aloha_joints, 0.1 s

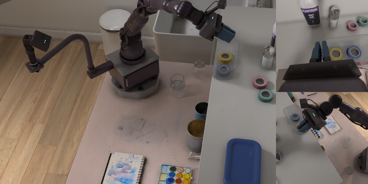R joints -1 29 -8 38 46 69 128, 554 87 613, 65 58 -50, 71 -70 10, 7. Camera 1468 -788 1639, -61 33 -72, 54 84 -8
[-0.017, 0.512, -0.133, 0.666, 0.803, 1.198, 2.231, 0.07]

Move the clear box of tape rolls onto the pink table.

[-0.006, 0.546, -0.138, 0.565, 0.797, 1.249, 2.273, 0.00]
